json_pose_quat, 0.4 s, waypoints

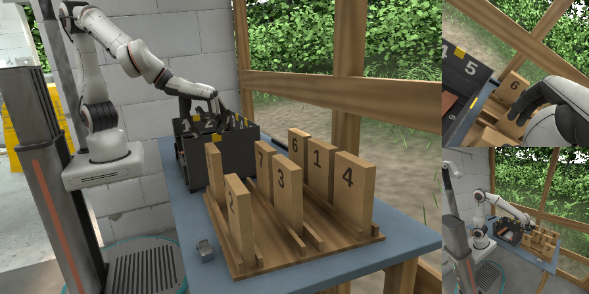R 424 -359 254, 15 0 -99, 98 -9 15, 43, tips 21 34 176, 34 98 178, 9 99 178, -14 57 94, -30 56 84. Base. Camera 272 -1166 475, 21 92 -32, 96 -26 -11
{"arm": {"position": [0.424, -0.359, 0.254], "rotation": [0.051, 0.737, 0.672, 0.055], "gripper": 0.043, "thumb": [0.021, 0.034, 0.176], "index": [0.034, 0.098, 0.178], "middle": [0.009, 0.099, 0.178], "ring": [-0.014, 0.057, 0.094], "little": [-0.030, 0.056, 0.084]}, "base": [0.000, 0.000, 0.000]}

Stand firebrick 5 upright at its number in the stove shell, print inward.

{"arm": {"position": [0.421, -0.374, 0.243], "rotation": [0.058, 0.717, 0.692, 0.058]}}
